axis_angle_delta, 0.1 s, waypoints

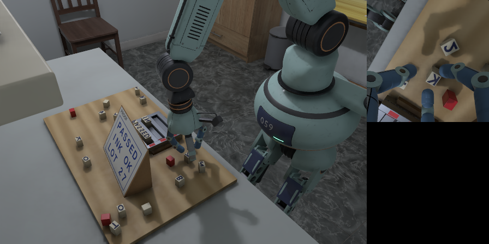R 364 -44 852, -13 9 -99, 99 10 -12, 36, tips 0 -26 146, 22 13 147, -23 13 146. Base. Camera 723 435 1429, -45 -64 -62, -82 58 0

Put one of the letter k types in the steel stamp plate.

position: 0.0 0.0 -1.1; rotation: 0.67 -0.46 0.59 0.2; gripper: 3.6; thumb: 0.0 0.0 0.0; index: 0.1 0.0 0.0; middle: 0.0 0.0 0.0
base: 0.0 0.0 0.0
